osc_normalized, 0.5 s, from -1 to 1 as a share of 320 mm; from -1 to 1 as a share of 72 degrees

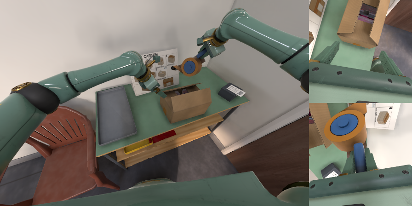R 665 -338 369, 61 0 -79, 74 35 57, 22. L 525 -82 267, 17 -54 -82, -95 -30 0, 100. Base. Head -7 50. Camera 129 -10 632, 64 -8 -77, -12 -99 0

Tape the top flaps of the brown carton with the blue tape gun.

[-0.061, -0.203, -0.002, -0.312, 0.018, 0.419, 1.00, 0.079, -0.241, -0.083, 0.007, 0.003, -0.065, -0.82, 0.000, 0.000, 0.000, 0.000, 0.000]
